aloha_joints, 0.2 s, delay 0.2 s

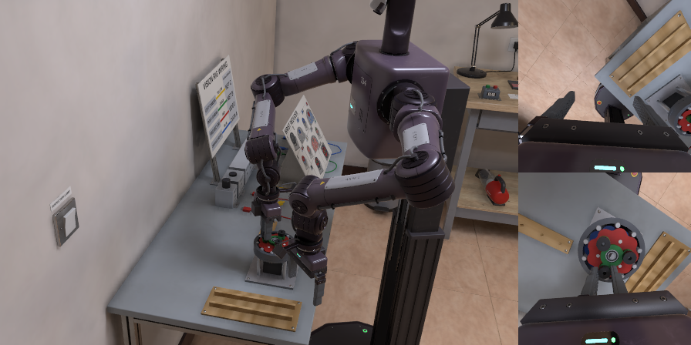R joints 70 8 -100 87 -75 -19 155, 387 32 138, 0 1 -100, -22 97 1, 22. L joints 89 76 -120 121 -62 -16 -29, 328 322 170, -1 -1 -100, 36 -93 0, 109. Torso joints 879. Base. Camera 607 1370 1069, -13 -87 -47, -99 13 3
[1.547, 1.330, -2.102, 2.104, -1.084, -0.271, -0.498, 0.99, 1.223, 0.144, -1.753, 1.511, -1.305, -0.334, 2.697, 0.20, 0.879, 0.000, 0.000, 0.000]

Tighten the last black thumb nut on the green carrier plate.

[1.546, 1.330, -2.102, 2.101, -1.081, -0.270, -0.502, 0.99, 1.219, 0.138, -1.751, 1.502, -1.317, -0.335, 2.741, 0.34, 0.879, 0.000, 0.000, 0.000]
